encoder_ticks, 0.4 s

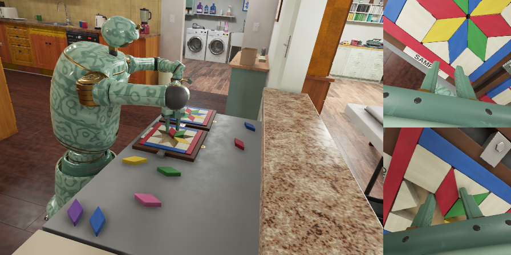R joints 113 15 -102 112 -119 94 -48, 446 -12 37, 0 0 -100, 89 45 0, 46. L joints 97 59 -75 128 128 -119 -61, 457 238 85, -1 -1 -100, 19 -98 1, 29. Torso joints 137. Base. Camera 435 -1143 592, 9 90 -43, 99 -6 8
3337,2218,883,3318,695,3112,1496,46,3156,2716,1189,3500,3508,692,1355,29,137,0,0,2048

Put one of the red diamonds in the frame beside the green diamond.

3343,2217,887,3320,700,3117,1496,46,3156,2716,1190,3500,3508,692,1356,29,137,0,0,2048
